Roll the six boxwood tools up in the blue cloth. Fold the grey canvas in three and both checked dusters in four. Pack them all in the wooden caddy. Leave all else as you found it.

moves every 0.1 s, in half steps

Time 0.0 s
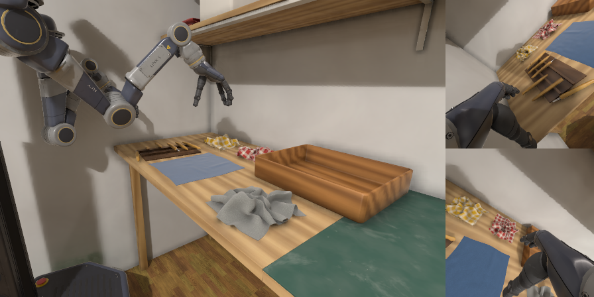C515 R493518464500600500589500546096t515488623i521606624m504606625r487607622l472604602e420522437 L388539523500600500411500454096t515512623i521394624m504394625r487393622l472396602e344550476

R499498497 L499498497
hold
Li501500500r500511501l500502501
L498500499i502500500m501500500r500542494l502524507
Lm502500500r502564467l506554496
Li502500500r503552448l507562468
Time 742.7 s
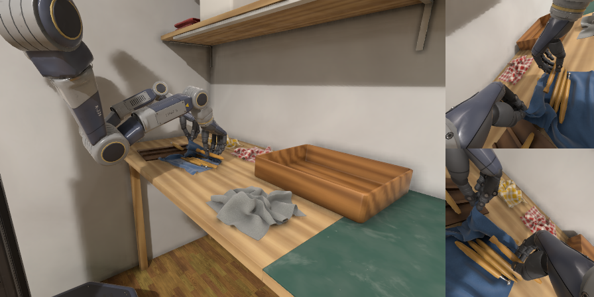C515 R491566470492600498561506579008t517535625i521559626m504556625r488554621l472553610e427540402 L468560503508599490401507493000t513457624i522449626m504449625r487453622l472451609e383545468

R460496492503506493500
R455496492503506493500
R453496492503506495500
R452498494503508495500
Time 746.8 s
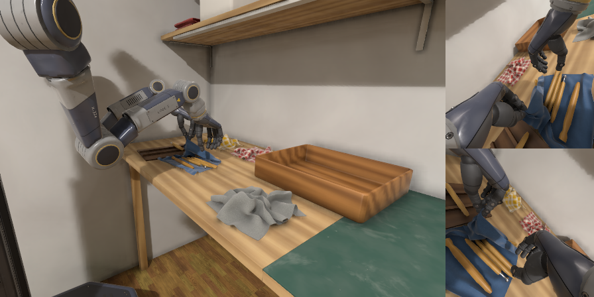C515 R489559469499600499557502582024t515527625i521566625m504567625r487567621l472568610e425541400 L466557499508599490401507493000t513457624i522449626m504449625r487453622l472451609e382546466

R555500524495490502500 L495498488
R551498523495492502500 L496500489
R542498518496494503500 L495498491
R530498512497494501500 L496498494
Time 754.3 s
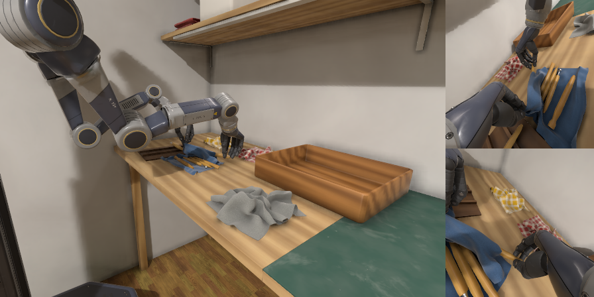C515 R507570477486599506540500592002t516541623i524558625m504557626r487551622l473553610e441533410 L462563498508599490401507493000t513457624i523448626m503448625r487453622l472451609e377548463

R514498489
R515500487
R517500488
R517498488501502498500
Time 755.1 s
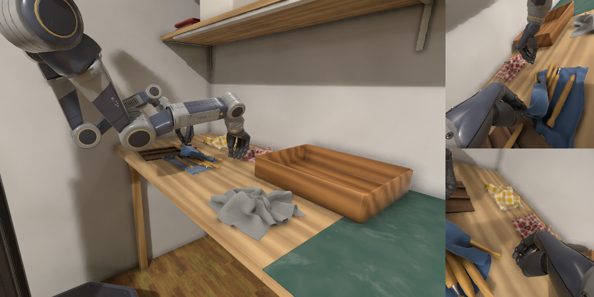C515 R512569474487599506541500591000t516551619i525553624m504552624r487551622l473553610e444532410 L462563498508599490401507492000t513456624i523448626m503448625r487453622l472451609e377548463

R504498495t504517490i495489495m500494497
R502498496t499485508i497506504m500500502
Rt500485508i497504504m500499502
R499500497
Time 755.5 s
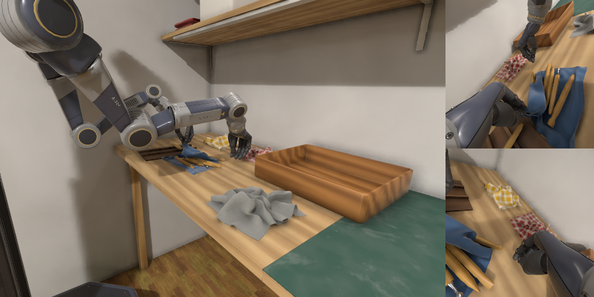C515 R513569473487599506541500591000t514556618i522551625m503551625r487551622l473553610e445532410 L462563499508599490401507493000t513456624i523448626m503448625r487453622l472451609e377548463

Rt502494503i499498499m501498499
Rt502499501i499495497m501496498
R498498499t501490503i500500501m500499499
Rt500489503m500499500
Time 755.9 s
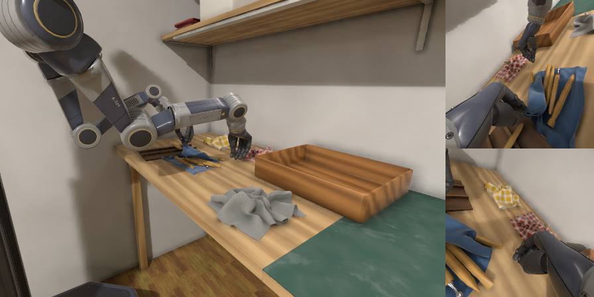C515 R514569473487599506541500591000t514556618i522550624m504551625r487551622l473553610e445532410 L462563499508599490401507493000t513456624i523448626m503448625r487453622l472451609e377548463

Ri500501501
Rt499490503i500501500
Ri501502500
Rt499491502
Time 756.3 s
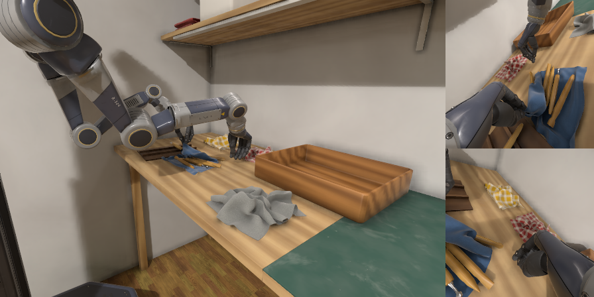C515 R513569473487599506541500591000t514553618i523550626m503549625r487551622l473553610e445532410 L462562499508599490401507493000t513456624i523448626m503448625r487453622l472451609e377548463

Rt498491502i501503501
Rt498491502i501503501
Ri502504501m500502501
Rt497491502
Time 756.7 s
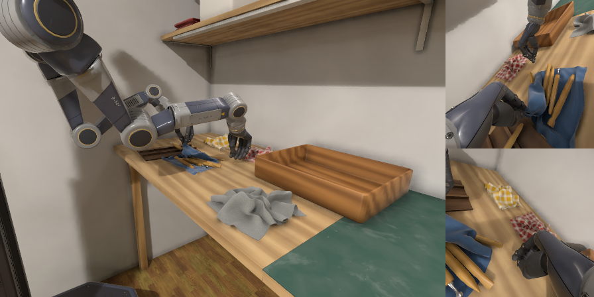C515 R513569473487599506541500591000t514551617i524549625m503548624r487551622l473553610e445532410 L462563499508599490401507493000t513456624i523448626m503448625r487453622l472451609e377548463

Ri502504501
Ri502505501
Rt496492502
Rt496492502i502506501
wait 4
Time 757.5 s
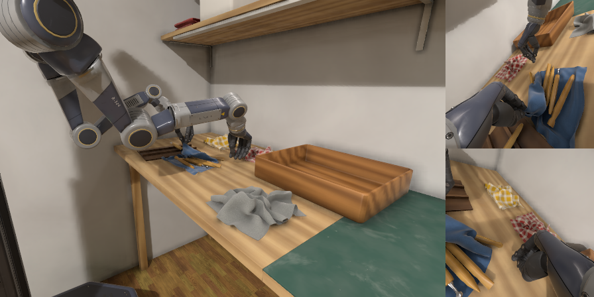C515 R513569473487599506541500591000t514550616i524548625m504547624r487551622l473553610e445532410 L462563499508599490401507493000t513456624i523448626m503448625r487453622l472451609e377548463

hold
hold
hold
hold
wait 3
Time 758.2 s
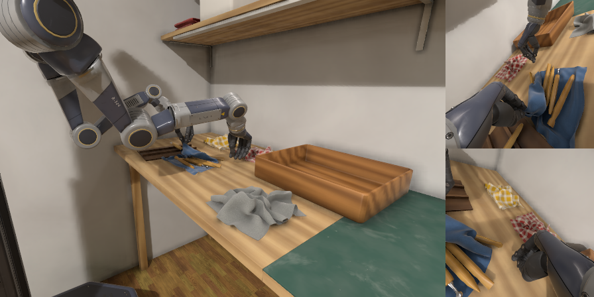C515 R513569473487599506541500591000t514550616i524548625m504547624r487551622l473553610e445532410 L462563499508599490401507493000t513456624i523448626m503448625r487453622l472451609e377548463

hold
hold
hold
hold
Rm500503501
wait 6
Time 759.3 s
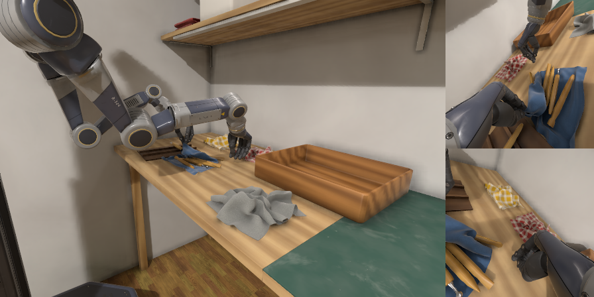C515 R513569473487599506541500591000t514550616i524548625m504547624r487551622l473553610e445532410 L462563499508599490401507493000t513456624i523448626m503448625r487453622l472451609e377548463

hold
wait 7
Ri502507502
hold
Rt496492503
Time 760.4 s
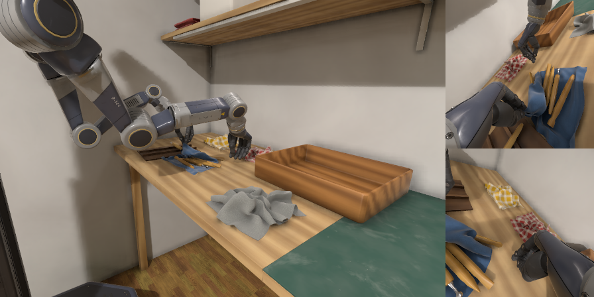C515 R513569473487599506541500591000t514550616i524549625m504547624r487551622l473553610e445532410 L462563499508599490401507493000t513456624i523448626m503448625r487453622l472451609e377548463

hold
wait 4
Ri500502500
hold
Rm500503501
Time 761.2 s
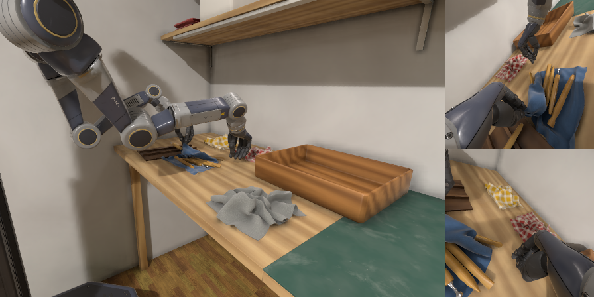C515 R513569473487599506541500591000t515548616i525552626m504547623r487551622l473553610e445532410 L462563499508599490401507493000t513456624i523448626m503448625r487453622l472451609e377548463

hold
hold
hold
hold
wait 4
